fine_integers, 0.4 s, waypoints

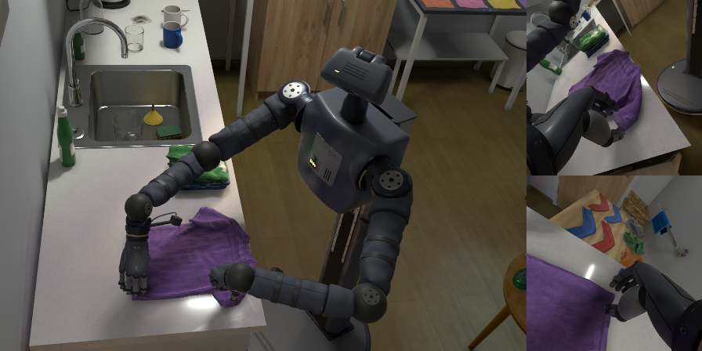R 692 -13 49, 0 0 -100, 51 86 0, 31, tips 15 24 124, 21 70 126, 4 70 126, -12 70 122, -28 72 109. L 497 134 63, 0 0 -100, 31 95 0, 32, tips 15 -23 124, 21 -71 125, 4 -70 125, -13 -71 122, -27 -73 110. Base. Camera 1119 978 1434, -47 -58 -66, -83 54 11
69241,-1289,4862,-8299,-30268,32,3090,1505,2379,12440,2098,6975,12580,407,6962,12582,-1242,7027,12201,-2791,7226,10915,49711,13396,6302,4862,31011,-3,3201,1515,-2340,12386,2121,-7050,12518,433,-7033,12502,-1271,-7111,12167,-2741,-7316,10952,0,0,0

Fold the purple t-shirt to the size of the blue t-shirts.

69615,-1323,1544,-8309,-30280,26,3074,1525,2376,12472,2095,6970,12581,409,6957,12585,-1245,7022,12204,-2783,7211,10914,49870,13538,2108,4860,30996,3,3273,1526,-2313,12390,2117,-7074,12514,434,-7087,12500,-1269,-7168,12166,-2739,-7379,10952,-1,0,-2
